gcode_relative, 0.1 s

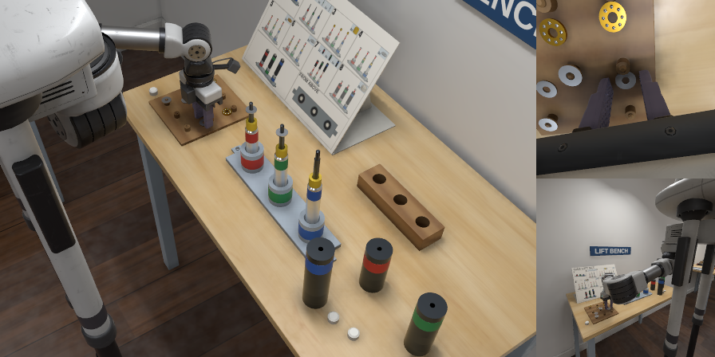R 556 228 25, 0 0 -100, 7 -100 0, 32. Base. Camera 67 -784 1074, 37 55 -75, 83 -55 0

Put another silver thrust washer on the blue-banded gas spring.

G91 G1 X0.6 Y0.4 Z-0.6
